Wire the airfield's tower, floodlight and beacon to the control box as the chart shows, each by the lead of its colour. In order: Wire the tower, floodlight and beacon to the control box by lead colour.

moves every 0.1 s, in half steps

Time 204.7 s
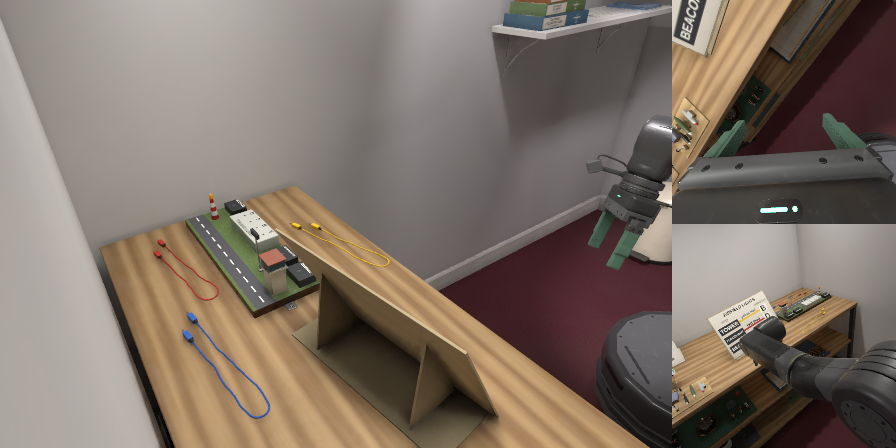C531 R621635434468593482522526594110e721556482

R503498501500500500460
R504496509502502504460
R508496518501504508460
R516492537505508515460
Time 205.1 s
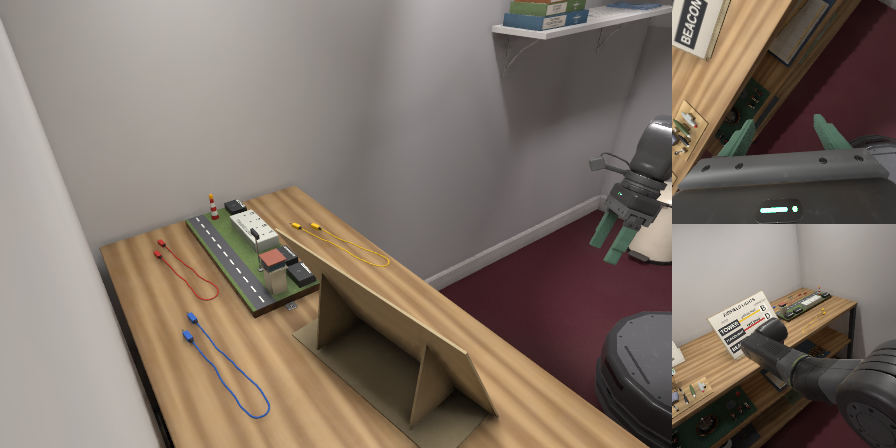C531 R622635436464592484523525594074e722555483

R525490559508512523460
R537488580510516528464
R543488595514520531500
R547490599514520527500
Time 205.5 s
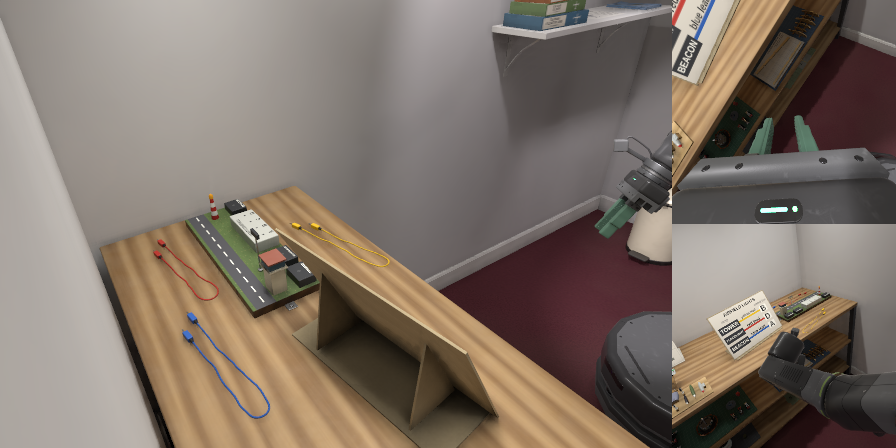C531 R630632454444583497530523593030e735545491

R550492600514520522500
R552494604513520516500
R555498602514520511500
R556500600513522510500
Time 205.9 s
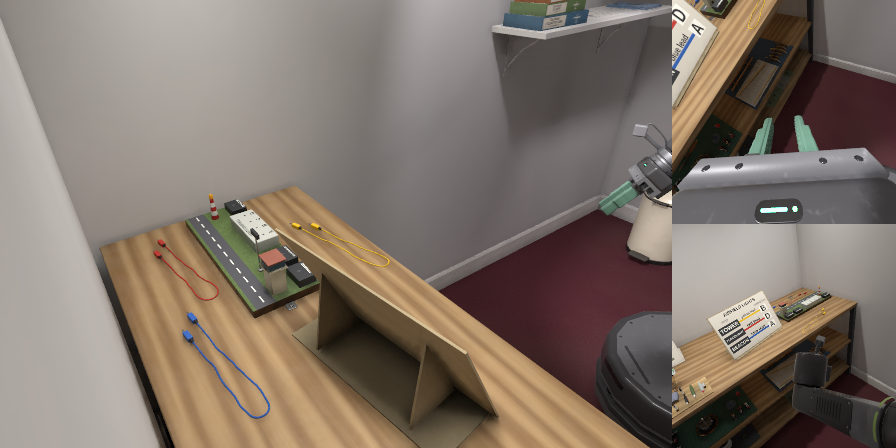C531 R641632476436576514541517590030e746539501

R556502600513522505500
R558504599512522503500
R560504598512522502500
R561506600511524500500
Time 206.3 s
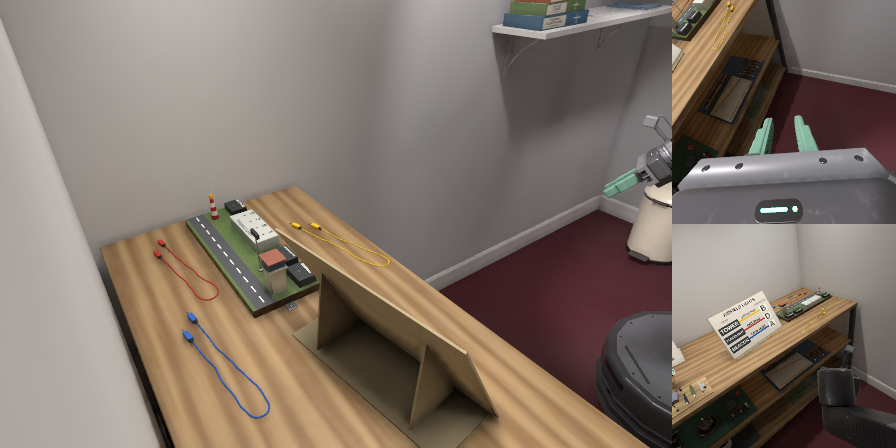C531 R654633497438572531554511583030e755536508

R562508597510524498500
R564508597512524497500
R564508597512524497500
R559508590509522496500
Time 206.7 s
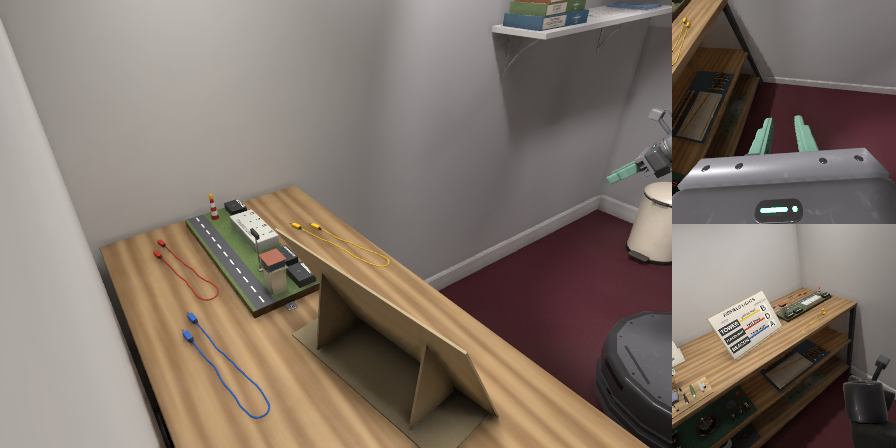C531 R667635518446570546568504573030e762534514

R551506578507520497500
R539506559506516498500
R525504537506510498500
R514502518
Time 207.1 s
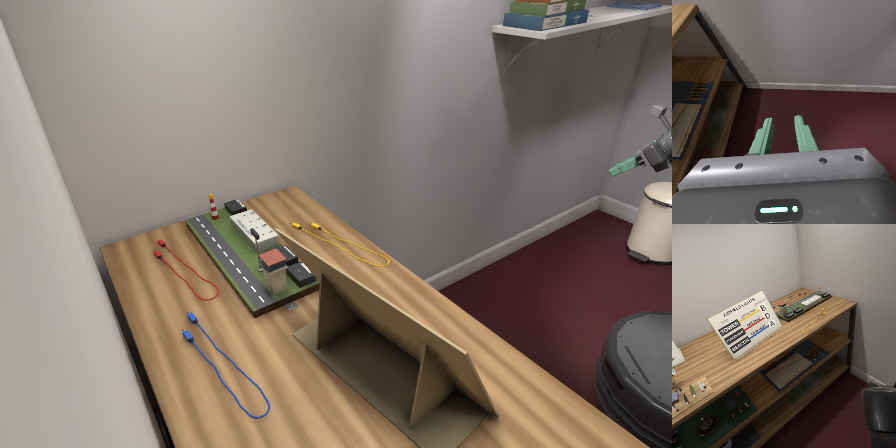C531 R675636529452569554575500566030e766534517

R505500507
hold
hold
hold
B501499501
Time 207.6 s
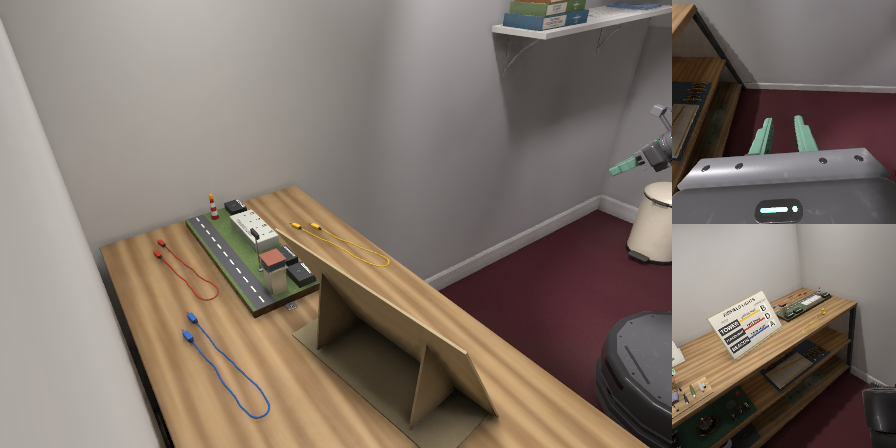C531 R675636529452569554575500566030e766534517

B504498502
R501500502 B509495504
B514492506
B518490508
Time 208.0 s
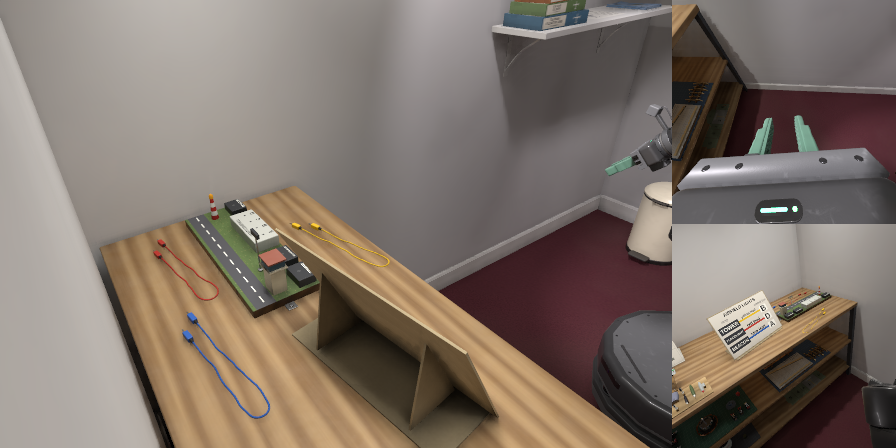C531 R672636530451569554574500567030e763534519

B522488510
B527485512
B531483514
B535481515
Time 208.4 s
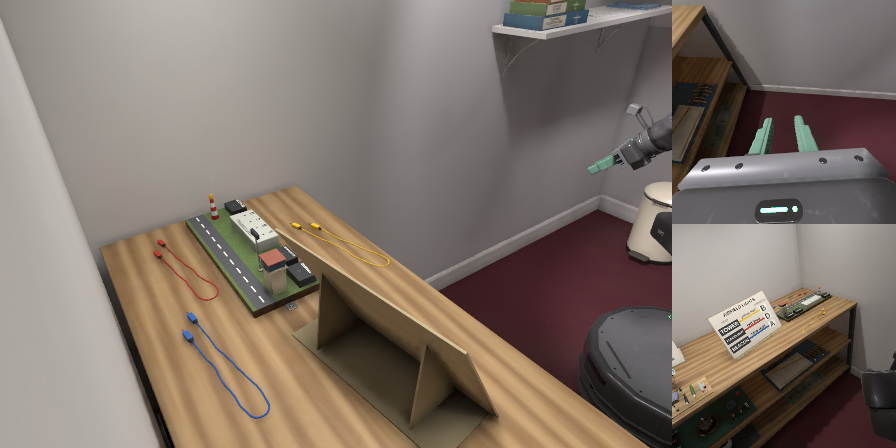C531 R661636533450569552572500570030e752534525

B538479517
B542477519
B545475521
B549473522
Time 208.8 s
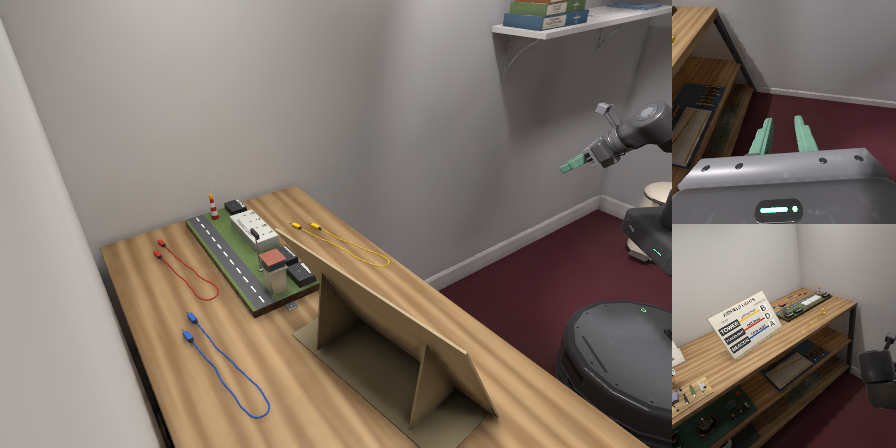C531 R643636536447569549568500574030e735534534

B552472523
B555471524
B557470526
B559468527
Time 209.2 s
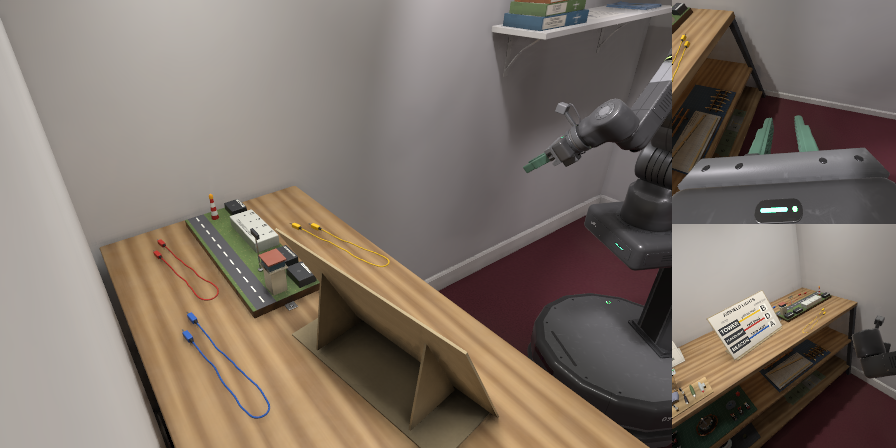C531 R619636539443569545562500578030e711534544

B561467527
B563466528
B564466529
B565466529
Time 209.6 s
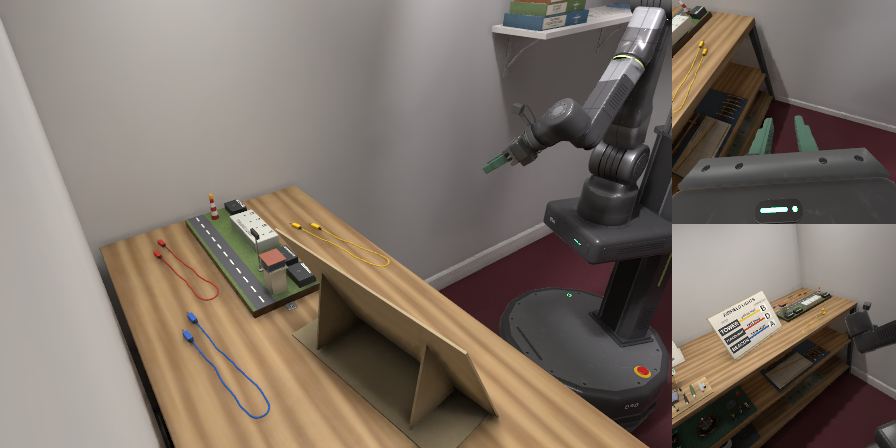C531 R592636540440569540555500583030e683534553

B566465529
B566465530
B566465530
B566465530
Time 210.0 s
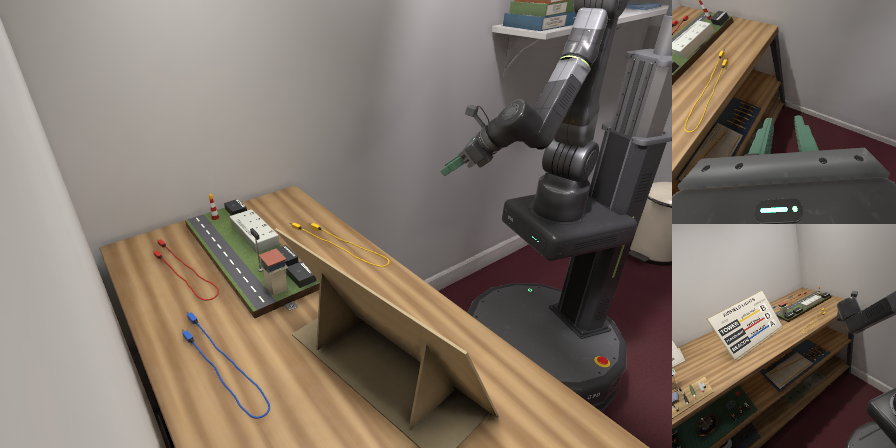C531 R563636539436569534548500588030e653534560

B565465529
B564465529
B563466528
B562467528
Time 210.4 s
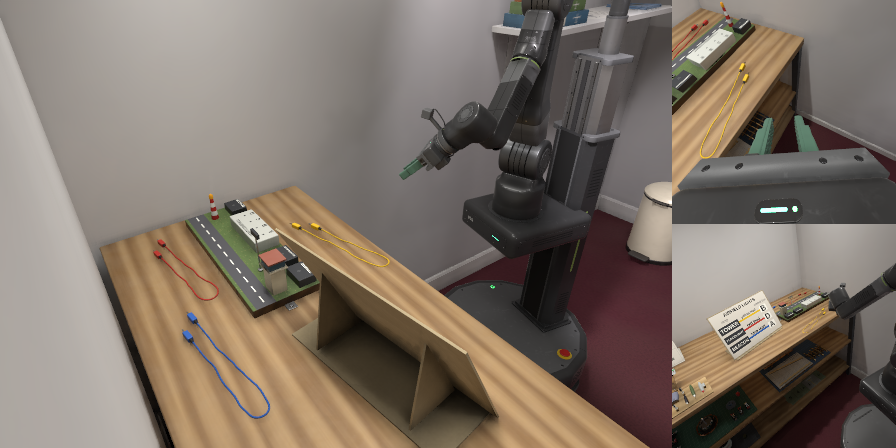C531 R535636536434569529540500592030e622534564

B560468527
B558469526
B556470525
B553471524
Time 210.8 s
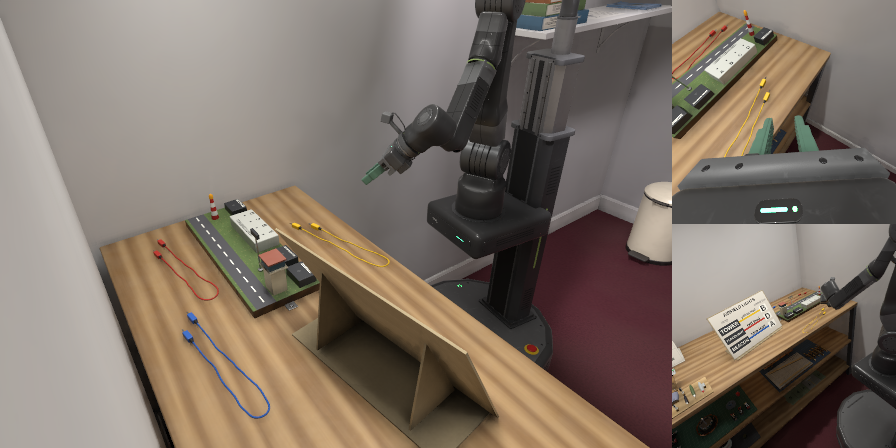C531 R510636530432569523532500595030e595534565

B550473522
B547475521
B544476520
B540478518
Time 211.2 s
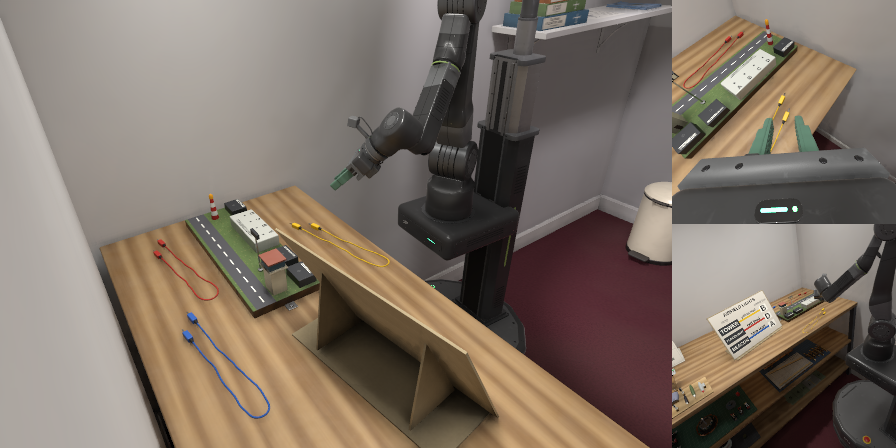C531 R489636524430569519526500597030e572534565

B536480516
B532482515
B528484513
B524487511
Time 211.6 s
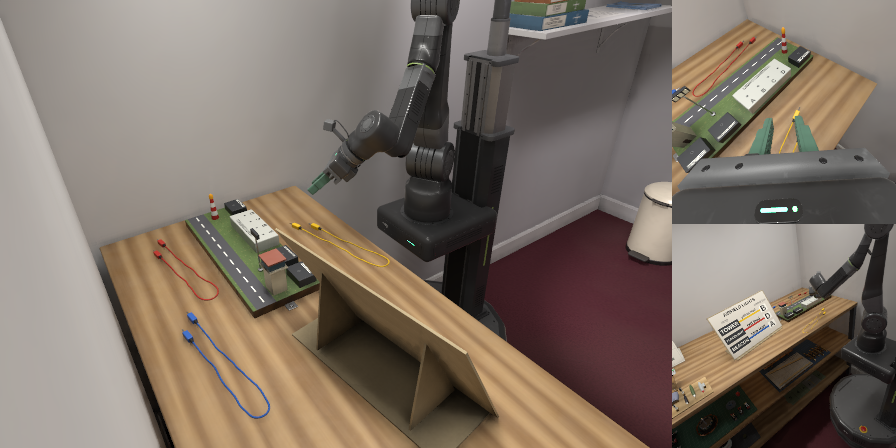C531 R476636519430569516522500598030e557534564

B520489509
B515492507
B510494505
B506496503
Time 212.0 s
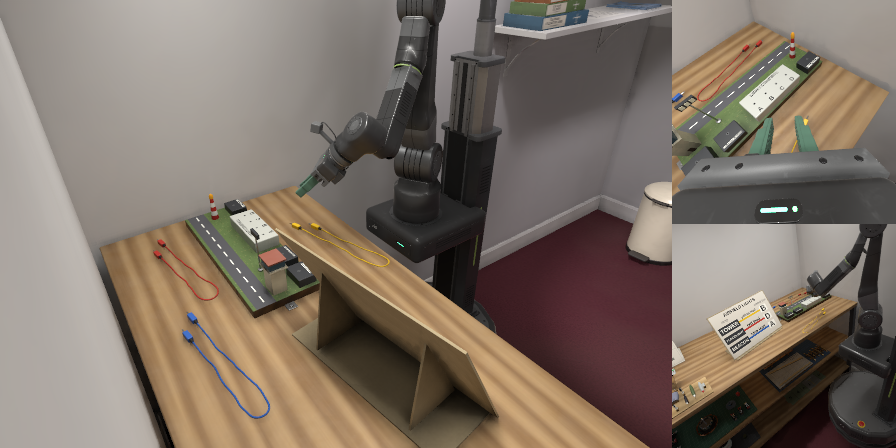C531 R469636517429569514519500598030e549534563

hold
hold
hold
hold
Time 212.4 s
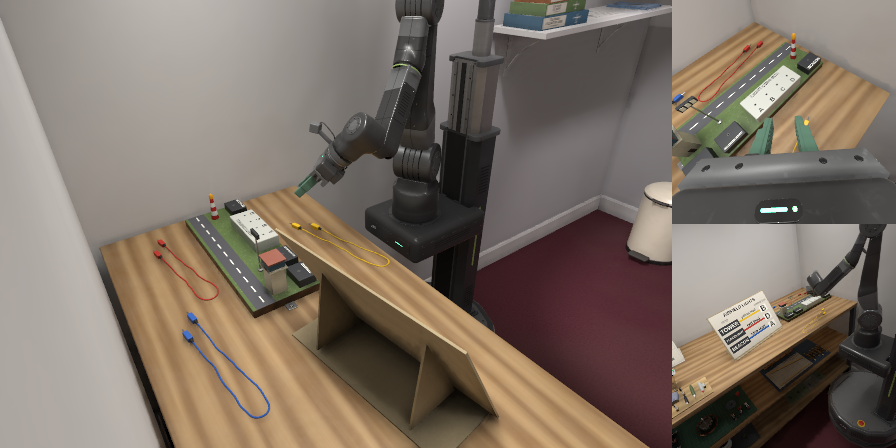C531 R469636517429569514519500598030e548534563

hold
R500506504500504500500
R498516510499510498500
R497530519499522498500
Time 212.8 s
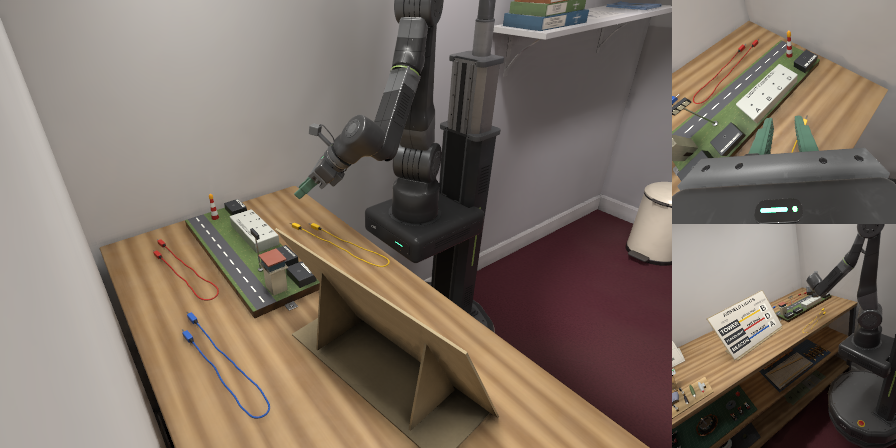C531 R469637518430570516523500597030e547534561

R497542528499532498500
R495558535499540498500
R493568538499546498500
R493566534499542498500
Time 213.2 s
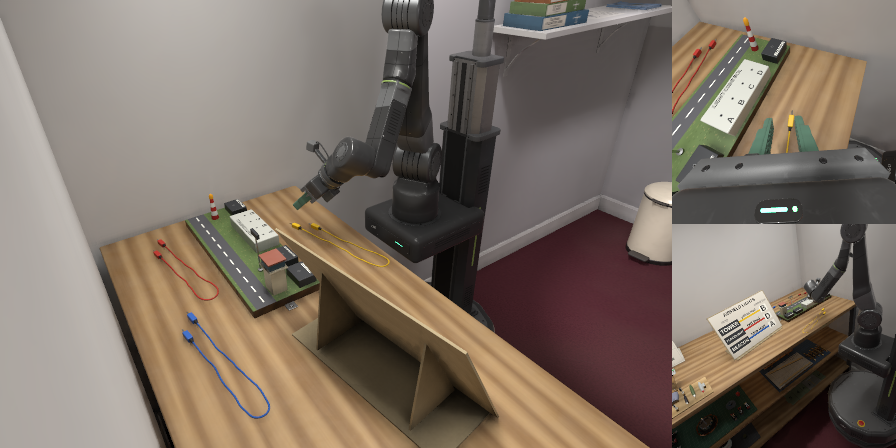C531 R467651525440571537553500585030e539537548

R491556526500532500500
R495540518500520500500
R498524510502510499500
R500510504500504500500
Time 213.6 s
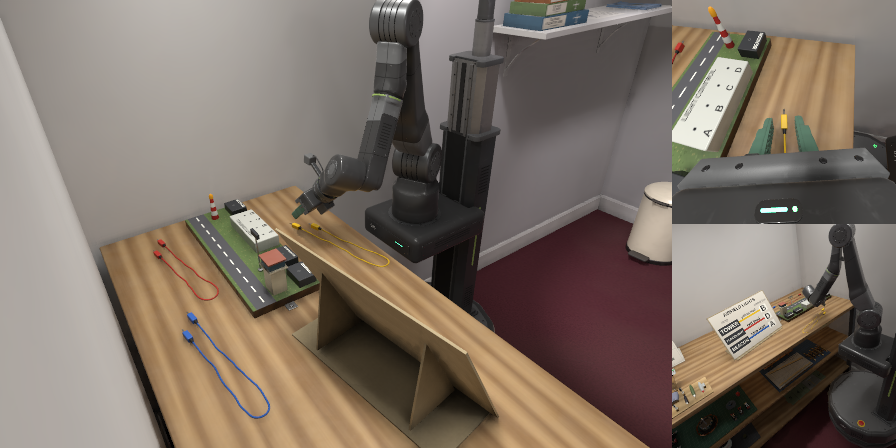C531 R466659528446571545564500577030e531541538

R501502502500502500500
hold
hold
hold
R492510508
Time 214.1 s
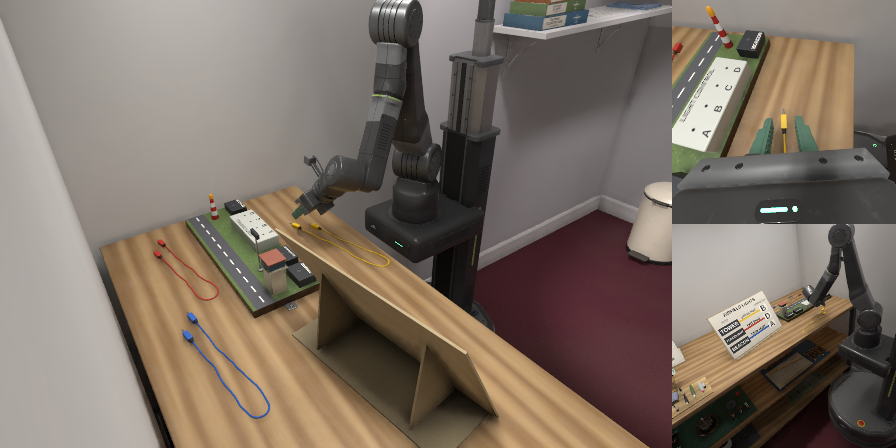C531 R466659529446571545564500577030e531541537

R486524513500502500500
R484540513
R485550511498502501500
R491544508
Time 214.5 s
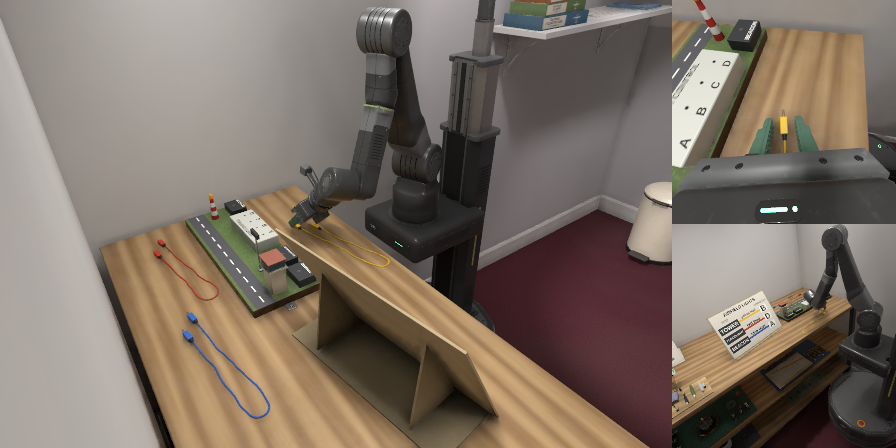C531 R462668531446571546565500576030e524545532

R497528503
R503512501
R503504501
hold
R501502502499500498470
